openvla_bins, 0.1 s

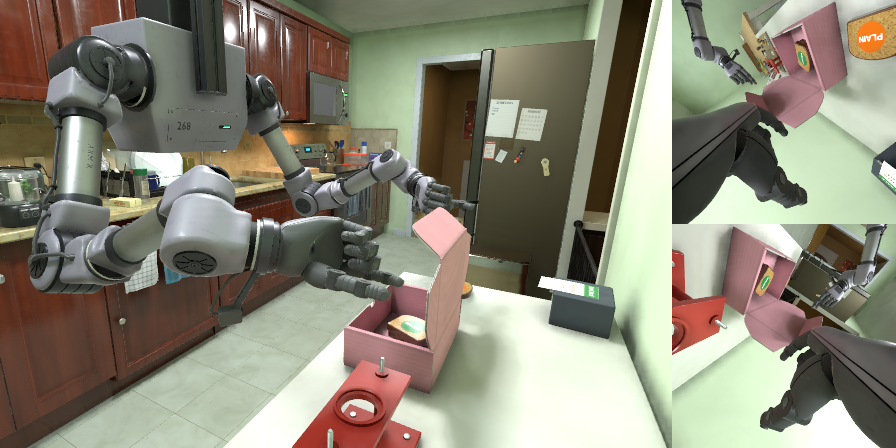R 61 70 442, 91 26 -33, 37 -10 93, 52, tips 15 1 125, 25 92 126, 5 43 74, -11 40 66, -27 38 59. L 295 -29 859, 81 29 -50, 58 -30 76, 52, tips 15 -1 125, 25 -92 125, 5 -43 75, -11 -40 66, -27 -38 60. Base. Camera 404, 2 -97 -24

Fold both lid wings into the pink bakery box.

128 129 127 128 128 129 137 128 128 128 128 128 128 128 128 128 128 128 128 128 128 128 129 128 129 129 128 128 137 128 128 128 128 128 128 128 128 128 128 128 128 128 128 128 128 128 128
